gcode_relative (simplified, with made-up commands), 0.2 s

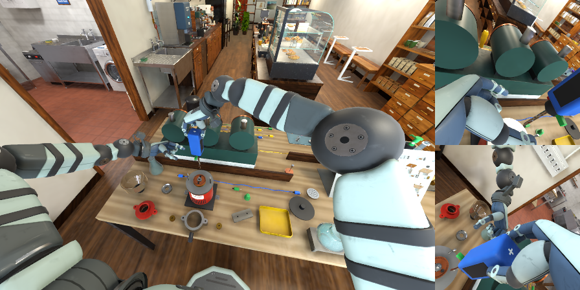R 517 166 1211, 0 0 -100, 8 100 0, 35, tips 13 15 104, 20 63 105, 6 64 105, -8 32 49. L 515 248 1101, -10 -94 -32, -94 -1 33, 49, tips 12 3 104, 13 -81 105, 5 -37 62, -8 -33 55. Base. Head 10 45. Camera 137 18 1563, 69 12 -71, 17 -98 0

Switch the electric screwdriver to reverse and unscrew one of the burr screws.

T1 G91 G1 X-22.0 Y0.3 Z-12.0 A0.0 B0.0 C0.0 S20.4
T2 G91 G1 X-16.2 Y16.0 Z-27.4 A3.7 B-5.6 C2.0 S49.0
